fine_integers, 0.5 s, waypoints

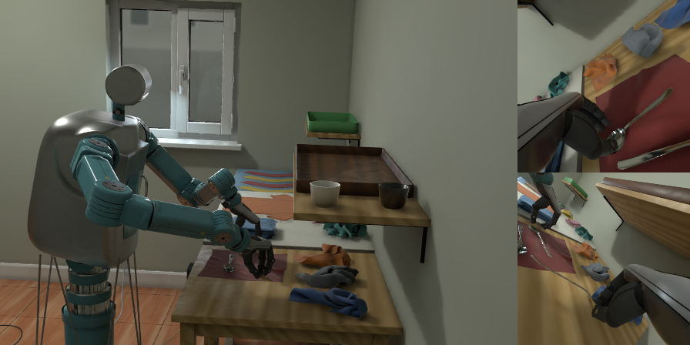R 568 -301 93, 16 24 -96, 74 62 28, 0, tips 15 35 124, 20 48 124, 4 49 124. L 503 71 51, -11 -3 -99, -94 -31 11, 25, tips 15 -27 124, 21 -67 125, 4 -67 125. Base. Camera 613 -1930 710, -4 98 -21, 100 4 4
56811,-30068,9322,12801,27793,4434,0,1528,3491,12410,1976,4787,12440,426,4858,12405,50347,7054,5121,24697,-17920,-1035,2533,1467,-2686,12444,2086,-6720,12529,439,-6717,12531,0,0,0

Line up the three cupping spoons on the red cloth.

56799,-30033,9244,12732,27850,4447,0,1545,4556,12097,1959,4065,12130,453,4495,12215,50635,7812,4773,24643,-17535,-1215,2570,1480,-2661,12448,2064,-6746,12527,442,-6723,12528,-3,46,-2
